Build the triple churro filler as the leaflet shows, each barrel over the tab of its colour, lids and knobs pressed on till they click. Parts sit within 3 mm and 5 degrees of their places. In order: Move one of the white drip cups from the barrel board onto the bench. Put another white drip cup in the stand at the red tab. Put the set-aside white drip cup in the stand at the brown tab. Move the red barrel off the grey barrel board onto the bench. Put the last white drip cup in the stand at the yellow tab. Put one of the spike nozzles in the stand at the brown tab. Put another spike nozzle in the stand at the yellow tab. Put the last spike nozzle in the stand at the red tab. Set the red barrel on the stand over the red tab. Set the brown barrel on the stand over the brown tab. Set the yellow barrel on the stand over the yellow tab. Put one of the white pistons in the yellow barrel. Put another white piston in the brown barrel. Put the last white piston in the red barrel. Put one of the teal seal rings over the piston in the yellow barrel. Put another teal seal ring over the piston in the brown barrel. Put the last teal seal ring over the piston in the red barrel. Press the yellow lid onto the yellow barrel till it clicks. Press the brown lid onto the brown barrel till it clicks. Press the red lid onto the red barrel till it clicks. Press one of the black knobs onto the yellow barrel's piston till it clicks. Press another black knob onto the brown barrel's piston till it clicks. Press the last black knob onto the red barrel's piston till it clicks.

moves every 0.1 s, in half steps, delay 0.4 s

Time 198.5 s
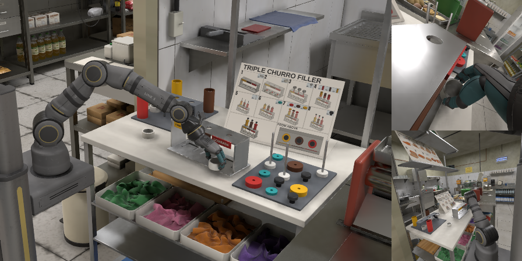C524 R523711653522595522572500430041t514510605i518565606m503563605e420642677

Rt501499500i500502500m500501500
Rt500499500i500502500m500502500
Rt500498500i500502500m500502500
Rt500495500i500506500m500507500
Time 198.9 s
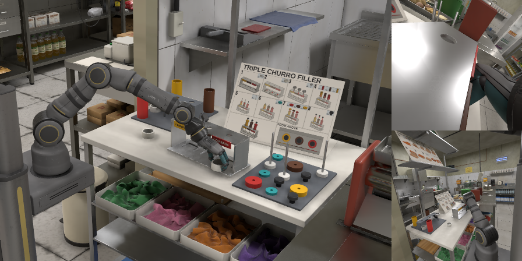C524 R526714656521595522572500430043t513509605i518565605m503564605e422645679

Rt500494500i500507500m500509500
Rt500497500m501507500
hold
R499500497t499501500
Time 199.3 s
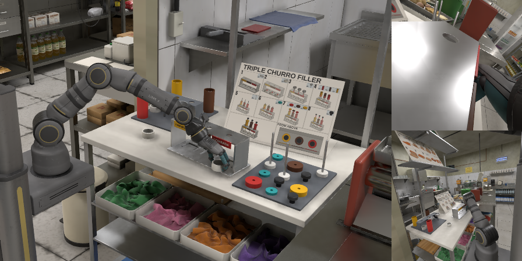C524 R526714656522595522572500430047t513507605i518568605m502566605e423645679

R491500490501500496500
R484500479504500495500t500503500i500498500m500497500
R476500472t500508500i500492500m500492500
R475500470503500497500t500512500i500488500m500488500
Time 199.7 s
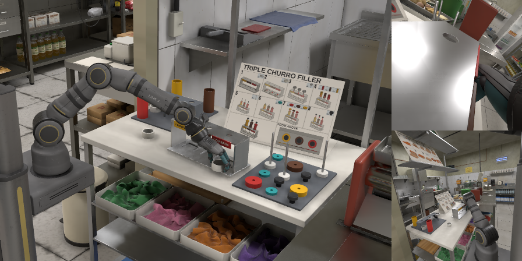C524 R526714656522595522572500430058t513503605i518574605m503574605e423645679

R475500474500500500500t500511500i500488500m500488500
R478500477497500503500t500510500i500488500m500488500
R485500484496500505500t500510500i500494500m500494500
R493500491t500503500i500495500m500495500
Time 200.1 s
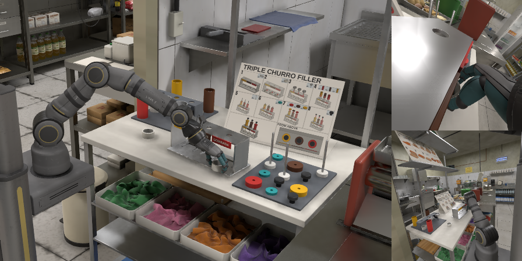C524 R524714653523594524572500430048t513508605i518569605m503569606e421643677

R502500501t500504500
R507500509t500502499i500497499m500498499
R514500515503500497500t500509498i499493499m500496499
R518500521510500491500t500501500i500499500m500499500
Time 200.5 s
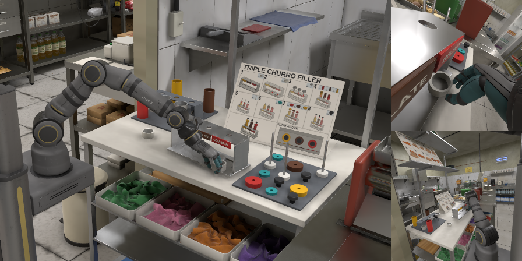C524 R521714650522595523572500430024t513521605i518557606m503557606e420641675

R525502530517500483500t500505499i500497499m500498500
R530502536523500476500t500498501i500503501m500502501
R530504536524500475500m500502500
R526502533523500478500i500503501
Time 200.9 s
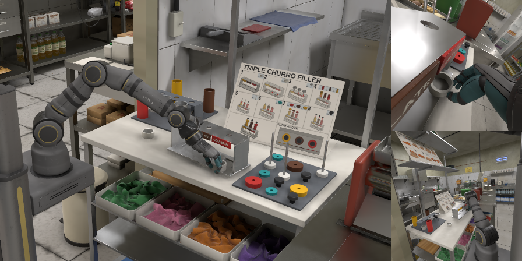C524 R522714651522595523572500430014t513526604i517552605m503553605e420642676

R523502525517500483500m500501500
R519500519512500490500t500499500
R512500513
R506500508503500497500
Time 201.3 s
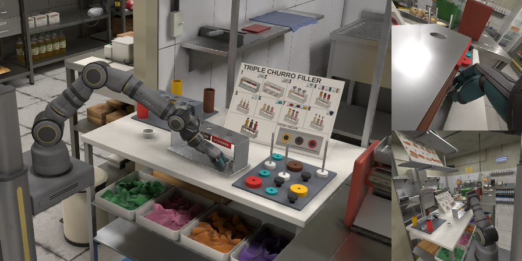C524 R526714656532589533572500430016t513525604i517554606m503554605e421642673

hold
hold
hold
R496500494497500503500m500501501
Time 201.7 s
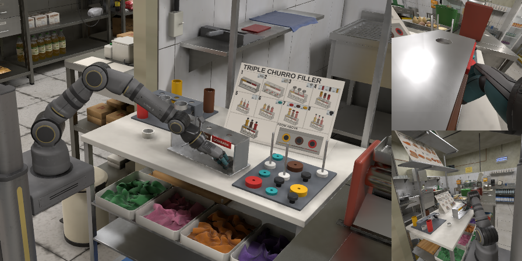C524 R529714659537584539572500430018t513524605i518554606m503554605e421643670

R488500485490500509500
R477498470483500517500
R467492461476500525500
R464478457473500527500
R467458461475500523500t500498500i500502500m500503500
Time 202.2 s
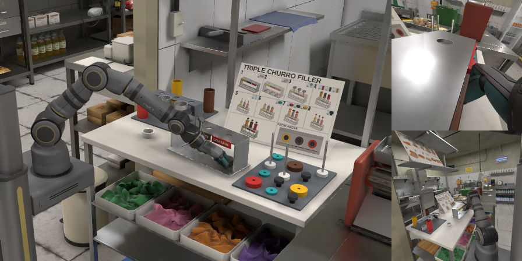C524 R529714659538584539572500430018t513524605i518554606m504555605e421642670

R473424473481494517500t500492500i500508500m500507500
R477392487488488510500t500487500i500513500m500512500
R473370511494478506500t500483500i500516500m500516500
R461368537497470503500t500486500i500514500m500514500
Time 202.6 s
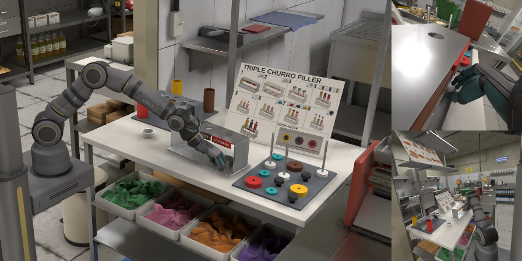C524 R525714655530590532572500430018t513524605i518554606m504555606e420642674

R445382565499462502500i500509499
R430404588500458500500m500504499
R418430604500456500500
R410452614500458500500t500499500
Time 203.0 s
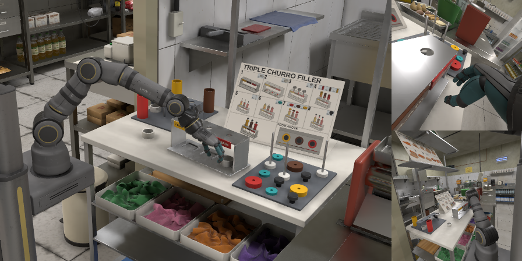C524 R520701651521595523575500434042t513512605i518567606m504567606e415638674

R406472621499458502500
R403486622501460503500
R402494624501460503500
R402500624501460503500
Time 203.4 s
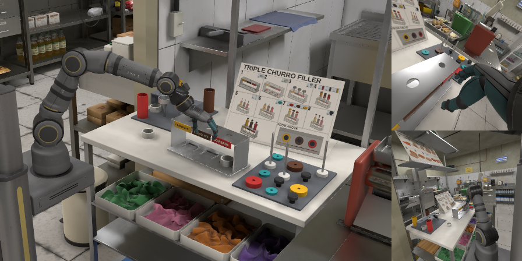C524 R511685661516595526587499450060t513504605i518576605m503576605e403631673

R402502626500460500500
R402504626500460500500
R400508624500460500500
R401516622501460503500
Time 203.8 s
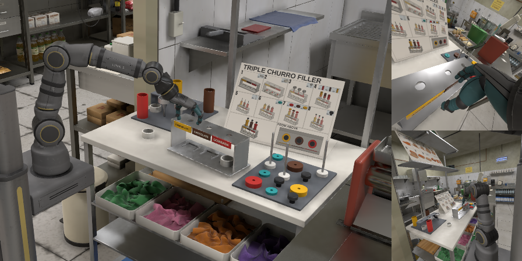C524 R496681679510595529595499469061t512503605i518576605m503576605e388626671

R404530619501458503500
R410546614501456503500
R418572604499456502500
R430594590499458502500
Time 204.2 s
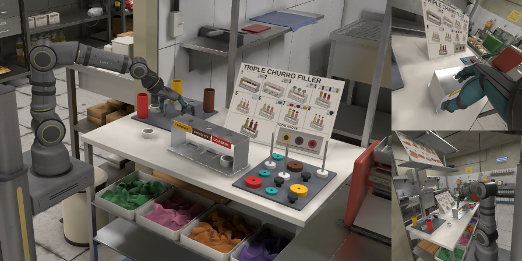C524 R481681698504595530599499490061t512503605i518576605m503576605e377625667

R448610568500462500500
R464612547502470501500
R480596525502478501500
R492572512500486500500
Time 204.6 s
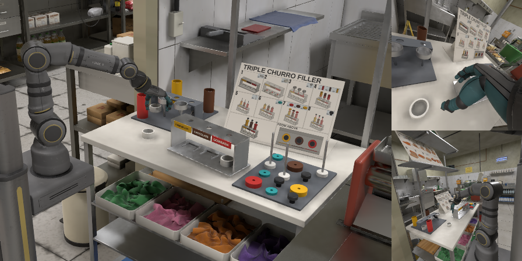C524 R467687715497595531599500512061t512503605i518576605m503576605e373625665

R497542503
R500522500
hold
hold
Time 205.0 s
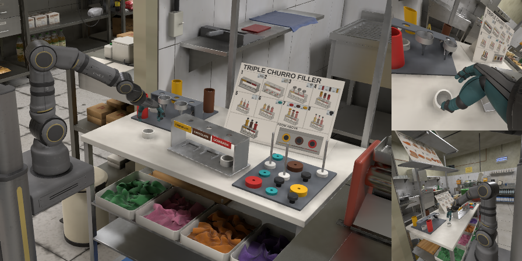C524 R459703724491595530596500529061t512503605i518576605m503576605e377625667

R502500501
hold
hold
R502508501
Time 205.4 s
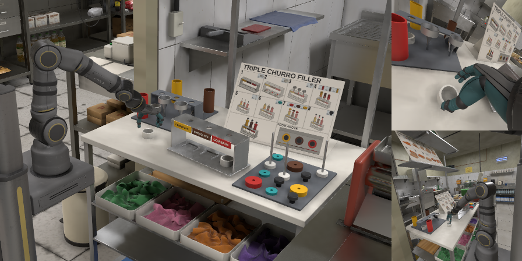C524 R459709724490595529595500532061t512503605i518576605m503576605e380625668

R500518500
R500532500
R500542500t500502500i500496500m500497500
R500542500t500508500i500490500m500491500
R501534498t500511500i500487500m500488500
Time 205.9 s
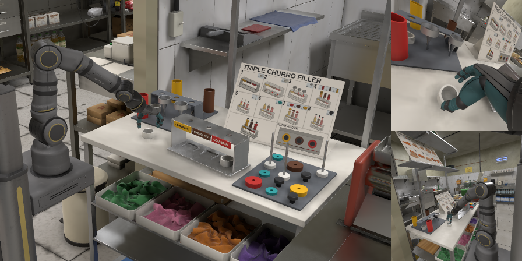C524 R459709724490595529595500532061t512503605i518576605m503576605e380625669

R501522498t500511500i500489500m500488500
Rt500505500i500495500m500495500
Rt500503500i500499500m500500499
Rt500512498i500495499m500499499
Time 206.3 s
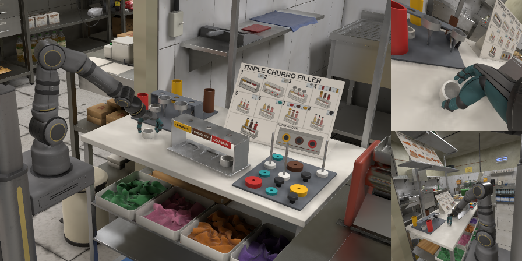C524 R459715725490595529595500532050t513507605i518569605m503570605e383625671

Rt501519497i499490498m500496499
Rt501519497i499489498m500494499
Rt501520497i499486498m500492499
hold
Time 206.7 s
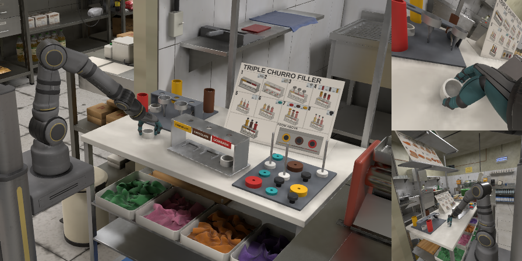C524 R459717724490595529595500532044t513510605i518565605m504566605e384625672

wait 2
R499486502
R499466502499504502500
R503432499499508502500
R507402492500516500500
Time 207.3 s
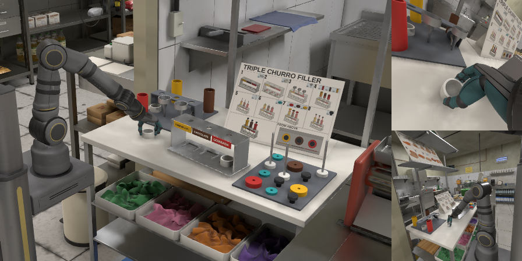C524 R459717724490595529595500532041t513511605i517564605m503566605e384625672

R513382475500524500500
R522372457498532499500
R532376435498536499500
R542388417498540499500t500520496
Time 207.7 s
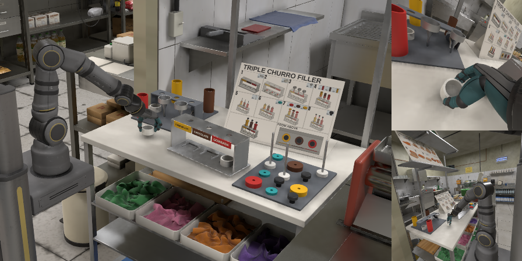C524 R459711725490595530595500531041t513511605i517564605m503565605e382625670

R552410397500542500500
R558434385500544500500
R562458374500544500500
R566478371498542499500
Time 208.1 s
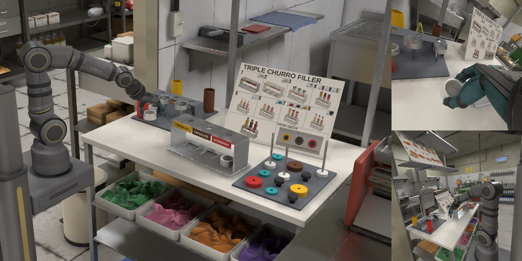C524 R462693718495595531599500516041t513511605i517564605m503565605e373625664

R567494367498540499500
R569508367498538499500
R571520368500538500500
R573532373500538500500
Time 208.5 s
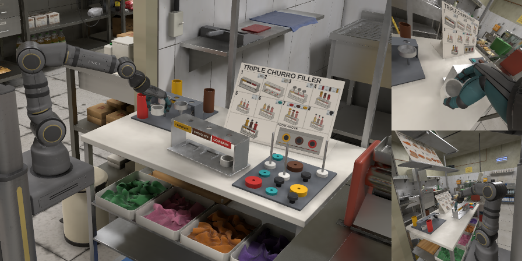C524 R471683701502595531600500494041t512511605i517564605m503566605e370626663

R576548383500540500500
R582562396498542499500
R586580420498540499500
R589596447498540499500
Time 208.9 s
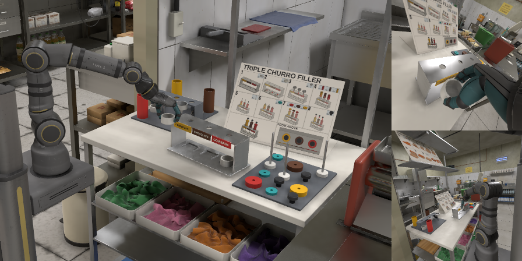C524 R481684681508595530596500474041t512511604i517564605m503566605e374625665

R581602480498534499500
R570600506499530497500
R552582521499520497500
R534560523499514497500
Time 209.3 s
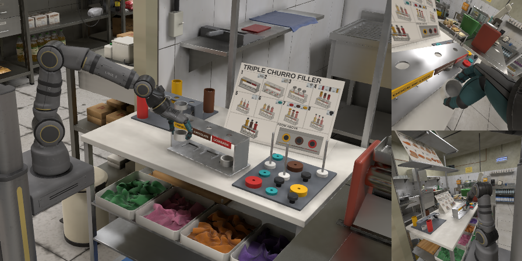C524 R492691667513595528590501456041t512511604i517564605m503566605e386626669

R519536518
hold
hold
hold
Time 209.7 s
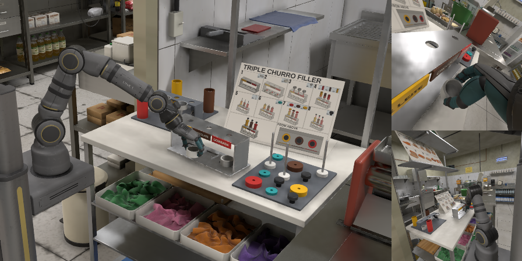C524 R504707666518595525581500441041t512511604i517564605m503566605e401630675

hold
hold
hold
R510504512
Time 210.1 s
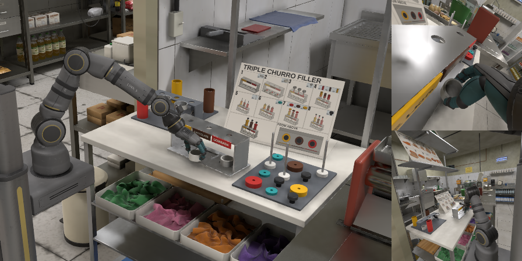C524 R506710667519595524580500439041t512511604i517564605m503566605e405632678

R519510519
R521518525
R518524521t501515498i500490498m500495499
R512518515t500505500i500497500m500498500
Rt500499500i500501500m500501500
Rt500499500i500501500m500501500
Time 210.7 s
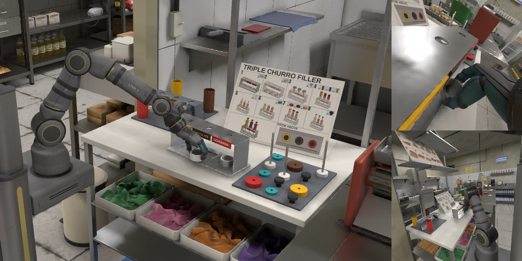C524 R507711669519595524580500440041t512511604i517564605m503566605e406633679

Rt500499500i500502500m500502500
Rt500498500i500502500m500503500
Rt500495500i500507500m500506500
Rt501494500i500508500m500507500
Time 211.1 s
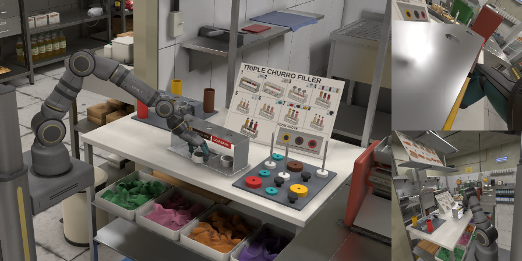C524 R509714671519595524580500440044t512509605i517565606m503567605e408634681

Rt501497500m500505500
hold
R499500497
R494500487503500497500
R489502477506500496500t500502500i500498500m500497500
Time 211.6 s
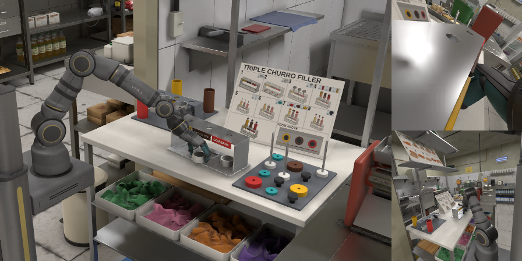C524 R509714671519595524580500440055t512505605i517572606m503572605e408634681

R484502469t500508500i500493500m500492500
R481502465t500512500i500489500m500488500
R479500469500500500500t500511500i500489500m500488500
R480500474497500503500t500510500i500488500m500488500
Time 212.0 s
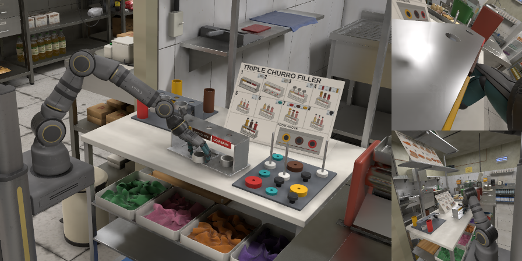C524 R509714671519595524580500440058t513504605i517574606m503575605e408634681

Rt500510500i500494500m500495500
R493500491496500505500t500503500i500494500m500495500
R499500502t500504500
R507500509499500502500t500502499i500497499m500498499
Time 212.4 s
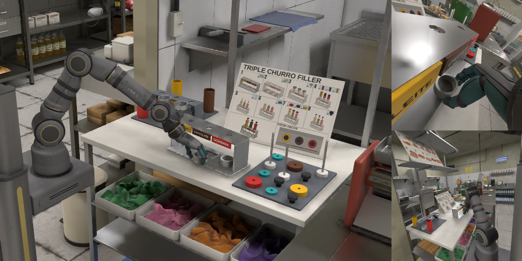C524 R506714666521594527580500440037t513514605i517564606m503563605e406633677

R514500515503500497500t500510498i500493498m500496499
R518500521510500491500t500502500i500498500m500499500
R526502528519500483500t500506498i500496499m500498499
R530502534526500480500t500497501i501503501m500501501
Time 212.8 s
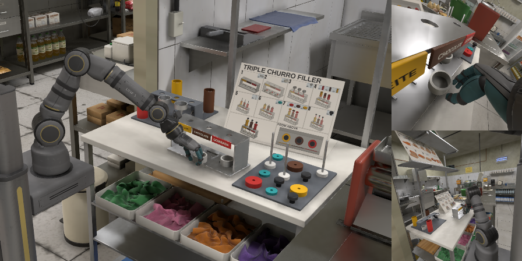C524 R504714664519595525580500440022t513521605i517556606m503556606e406632676

R530504534528500480500
R529502532526500482500m500501501
R522500527518500485500i500501500m500501500
R518500521512500490500m500502500
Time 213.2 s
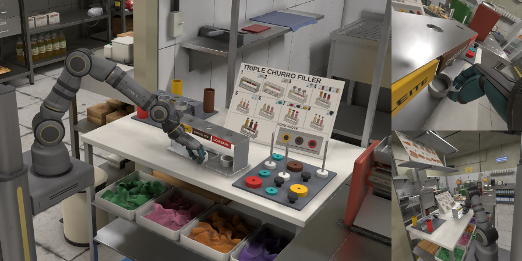C524 R507714667522593528580500440013t513527604i517552605m503553605e407633676

R512500515
hold
R503500503503500499500
hold
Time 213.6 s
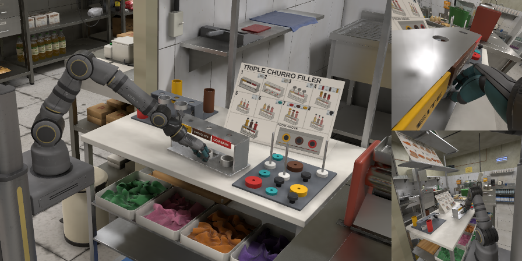C524 R511714672531586540580500440017t513524605i518554605m503553605e409633671

hold
hold
R493502495497500503500
R488500485491500507500
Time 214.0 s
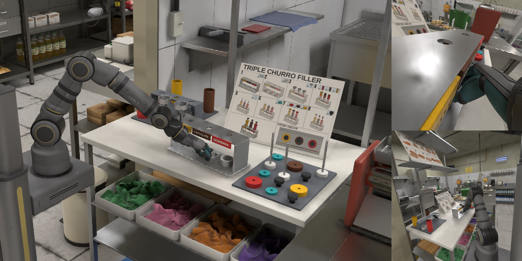C524 R513714674533584543580500440018t513524605i518554605m503555605e409634670

R476498472479500516500
R467492463471500521500m500500501
R464476459470500523500
R465454460474500520500t500497500i500503500m500503501
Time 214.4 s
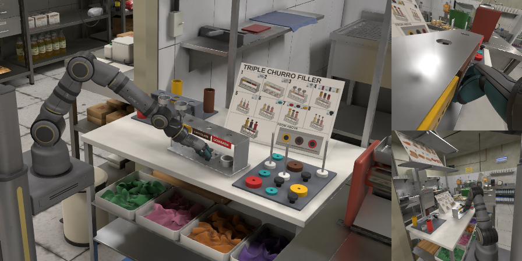C524 R513714673533584543580500440018t513524605i518554605m503555605e409634669

R477418470479496516500t500492500i500508500m500508500
R483386483485490512500t500487500i500513500m500513500
R487362500489484507500t500484499i500517500m500516499
R488350515492480506500t500487500
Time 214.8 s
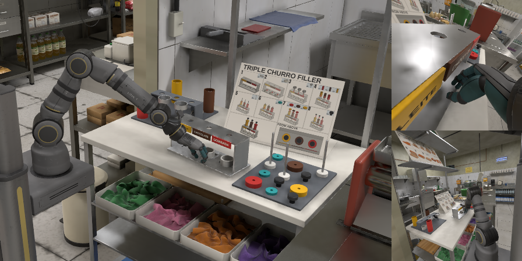C524 R508714668525591533580500440018t513524605i518554605m503555606e407633675

R484348533492476504500m500507500
R476352549492472506500m500503500
R467364569492468506500
R456380588492464506500
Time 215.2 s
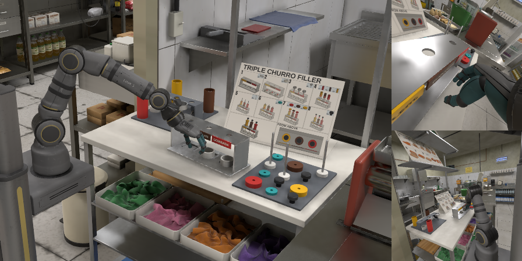C524 R505700664517595525582500443043t513512605i518567605m503568606e400630675

R446404608490462505500
R439426623490460505500
R434448631488460504500
R430468636488460504500
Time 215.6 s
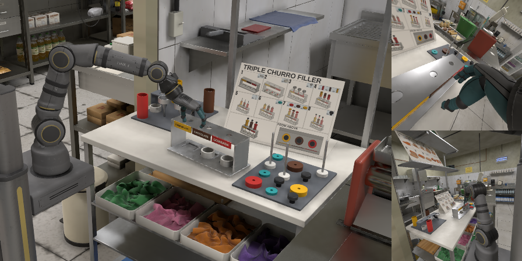C524 R502678670512597523589499454058t513504605i518574605m503575605e393627672

R429488640489462502500
R428504642490464503500
R428516642490464503500
R428524642490466503500
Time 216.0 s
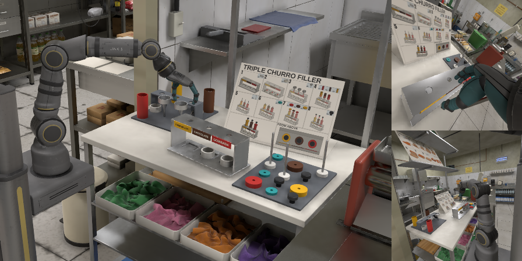C524 R493665687506598519596499473058t513504605i518574605m503575605e387626671

R429532640491466501500
R429540638491468501500
R430546636492468499500
R430548636492470499500
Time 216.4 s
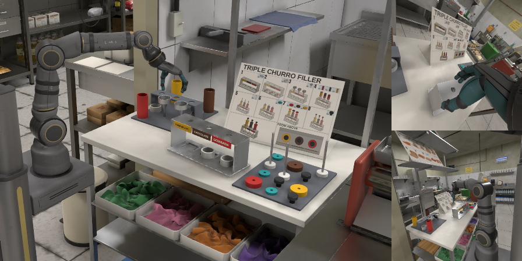C524 R481664708501599514600500492058t513504605i518574605m503575605e382625671

R430550636492470499500
R430552636492470499500
R430552636492470499500
R431552634494470498500
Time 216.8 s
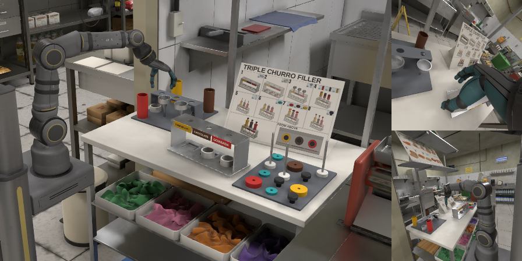C524 R470669729499600509600500509058t513504605i518574605m503575605e382625673

R434550625494472498500
R441550611494476498500
R458546581496482499500
R473540552496486499500
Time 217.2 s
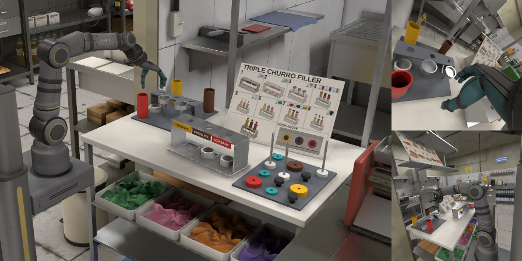C524 R460677749499600504597500525058t513504605i518574605m503575605e384626678

R487528525
hold
hold
hold
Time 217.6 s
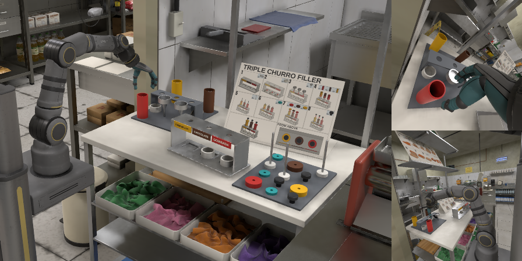C524 R450684766500600500593500537058t513504605i518574605m503575605e388628686

R502500501
R502500501
hold
hold
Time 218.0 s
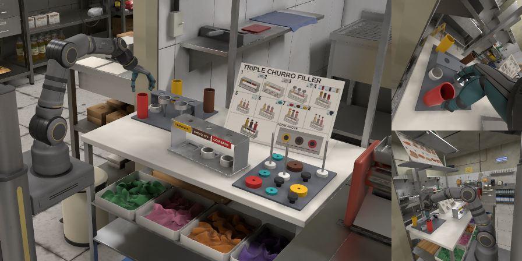C524 R448688769500600499591500541058t513504605i518574605m503575605e388629688

hold
hold
R503500499
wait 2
R503508497
R503520497
R503536497
R503548499t500501500i500497500m500497500
R501546498t500507500i500491500m500492500
R503538499t500510500i500488500m500488500
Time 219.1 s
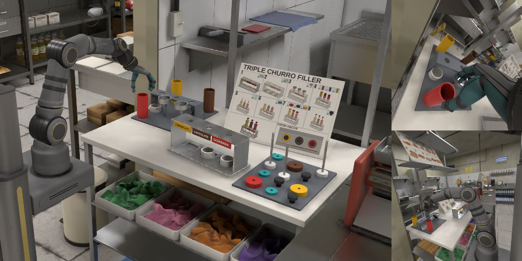C524 R449688769500600499591500541058t513504605i518574605m503575605e388629688

Rt500510500i500489500m500489500
Rt500505500i500498500m500495500
Rt500502500i500498500m500500499
Rt500510499i499494499m500498499
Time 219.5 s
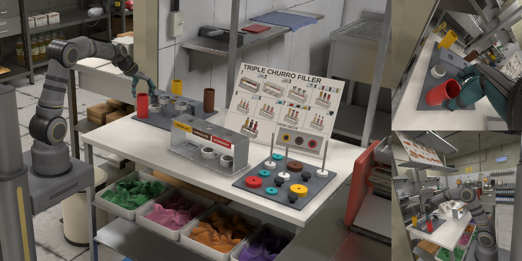C524 R449694769500600500591500541053t513506605i518571605m503572605e389629689

R500504500t501517497i499488498m500495499
Rt501519497i499487498m500494499
Rt501520496i499485497m501491498
hold
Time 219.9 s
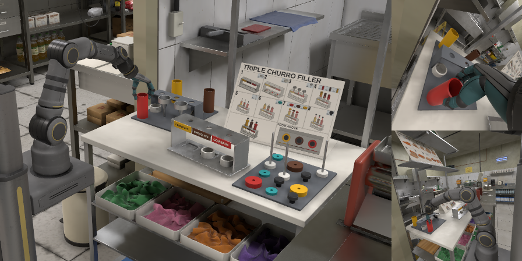C524 R449697769500600500591500541043t513510605i518565606m503565605e389630690

hold
R498492495500502500500
R492484487500504500500
R472484465500512500500
R453488443500522500500
R432494418500530500500
R419498405500536500500
